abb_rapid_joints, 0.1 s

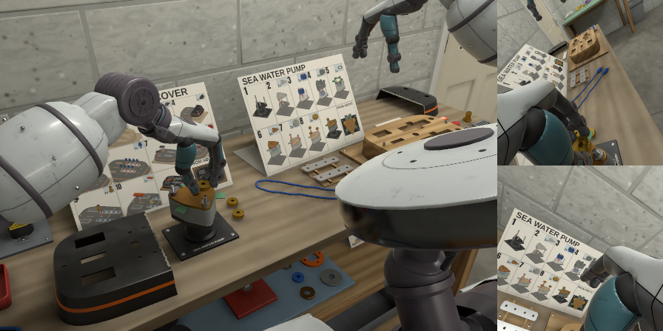R joints 141 59 -62 95 79 -99 32, 752 -379 344, 0 0 -100, 100 0 0, 119, tips 21 -12 152, 30 128 154, 6 128 154. L joints 138 59 -78 117 110 -67 -6, 635 129 175, 2 -4 -100, -39 92 -4, 20, tips 21 -37 153, 34 -77 155, 9 -77 154. Torso joints 268. Camera -56 305 632, 80 -32 -51, -39 -92 -2
T_ROB_R: MoveAbsJ [141.4,58.8,-62.1,94.7,79.2,-99.0,32.1], vmax, fine, tool0;
T_ROB_R: g_MoveTo 119.0;
T_ROB_R: Set_thumb [21.4,-12.0,152.2];
T_ROB_R: Set_index [30.3,128.2,154.1];
T_ROB_R: Set_middle [5.8,128.3,154.3];
T_ROB_L: MoveAbsJ [138.3,59.1,-78.1,117.2,109.8,-67.1,-6.0], vmax, fine, tool0;
T_ROB_L: g_MoveTo 19.9;
T_ROB_L: Set_thumb [21.4,-36.7,152.8];
T_ROB_L: Set_index [34.2,-77.2,155.1];
T_ROB_L: Set_middle [9.0,-76.8,154.0];
Set_torso [267.8];

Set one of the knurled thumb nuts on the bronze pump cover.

T_ROB_R: Set_thumb [21.6,-12.2,151.9];
T_ROB_R: Set_index [30.3,127.5,154.7];
T_ROB_R: Set_middle [5.9,128.1,154.3];
T_ROB_L: MoveAbsJ [138.2,59.2,-78.2,117.3,109.6,-67.1,-5.9], vmax, fine, tool0;
T_ROB_L: g_MoveTo 5.2;
T_ROB_L: Set_thumb [23.3,-52.3,148.7];
T_ROB_L: Set_index [32.7,-68.5,152.6];
T_ROB_L: Set_middle [8.6,-70.2,151.2];
